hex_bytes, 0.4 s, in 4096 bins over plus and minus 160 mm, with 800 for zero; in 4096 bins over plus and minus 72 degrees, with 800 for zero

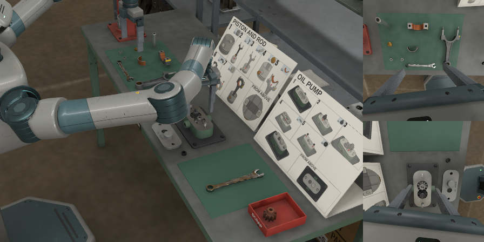R 88 1061 1435, 0 100 0, -96 0 -27, 77. L -187 1005 1837, 0 100 0, 55 0 -83, 128. Base. Camera 1958, 1 61 79, 100 -2 0

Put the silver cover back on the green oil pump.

80AB558657FD7FE777539800800800800800800000800800800
